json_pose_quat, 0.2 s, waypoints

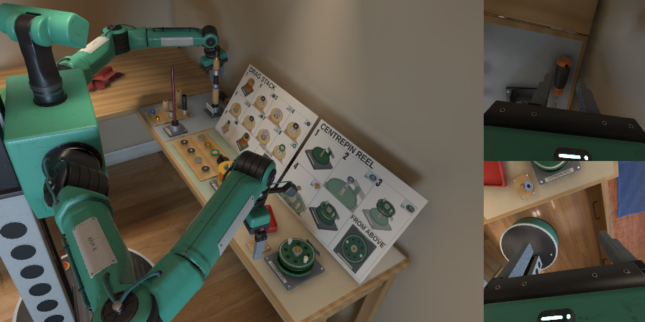R 424 -439 205, 0 0 -100, 0 -100 0, 110. L 713 522 107, 22 10 -97, 96 14 23, 40. Base. Camera 119 -991 949, 34 69 -63, 92 -40 6
{"right": {"position": [0.424, -0.439, 0.205], "rotation": [0.000, -1.000, 0.000, 0.001], "gripper": 0.110}, "left": {"position": [0.713, 0.522, 0.107], "rotation": [0.053, 0.646, 0.754, 0.109], "gripper": 0.040}, "base": [0.000, 0.000, 0.000]}

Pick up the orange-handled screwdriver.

{"left": {"position": [0.721, 0.511, 0.076], "rotation": [0.053, 0.649, 0.751, 0.109], "gripper": 0.039}}
